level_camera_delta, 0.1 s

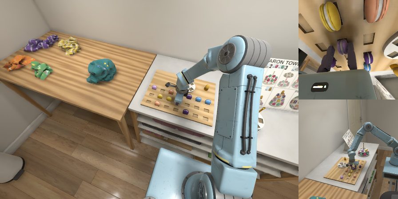R 193 677 481, 1 100 -1, 34 0 94, 36. Base. Camera 712, 0 82 57, 100 0 0

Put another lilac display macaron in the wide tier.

R500502499 B500500500
